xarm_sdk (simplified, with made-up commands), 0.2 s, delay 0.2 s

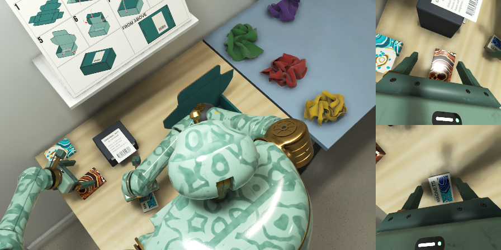R 330 82 37, 16 -6 -98, -30 -95 0, 81. L 514 207 67, 5 -57 -82, -99 -11 1, 96. Base. Camera -66 166 1253, 36 -27 -89, -64 -77 -3
right.set_servo_cartesian([329.8, 81.8, 37.0, 179.8, -9.9, -17.7])
right.set_gripper_position(627)
left.set_servo_cartesian([514.3, 206.9, 67.5, 179.5, -34.6, -83.7])
left.set_gripper_position(745)
base.move(0.0, 0.0, 0.0)

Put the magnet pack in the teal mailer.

right.set_servo_cartesian([329.9, 81.5, 37.3, 179.9, -10.0, -17.7])
left.set_servo_cartesian([514.5, 201.3, 39.1, 179.8, -34.9, -85.8])
base.move(0.0, 0.1, 0.0)
